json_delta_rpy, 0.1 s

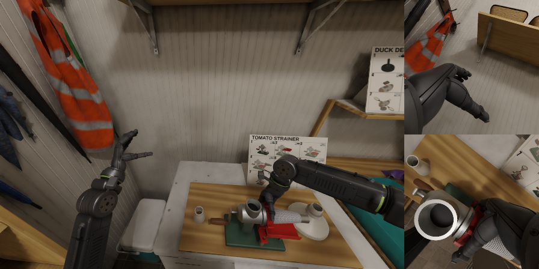R 415 -210 165, -73 17 -66, 67 0 -74, 81, tips 14 -19 99, 17 97 100, 3 97 101, -10 97 98, -23 94 81. L 508 243 401, 77 -63 0, -53 -64 -55, 81, tips 13 10 103, 18 -89 104, 3 -90 105, -11 -90 102, -24 -88 86. Base. Camera 142 6 683, 84 6 -54, 7 -100 0

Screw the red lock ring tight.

{"right": {"position": {"x": 0.1, "y": -0.2, "z": 0.7}, "rotation": {"roll": -0.1, "pitch": -2.7, "yaw": 0.0}, "thumb": {"thumb_x": -0.7, "thumb_y": -2.3, "thumb_z": -1.8}, "index": {"index_x": 0.0, "index_y": 2.5, "index_z": -1.8}, "middle": {"middle_x": -0.1, "middle_y": 2.5, "middle_z": -1.5}, "ring": {"ring_x": 0.0, "ring_y": 2.4, "ring_z": -1.5}, "little": {"little_x": 0.0, "little_y": 1.7, "little_z": -1.4}}}
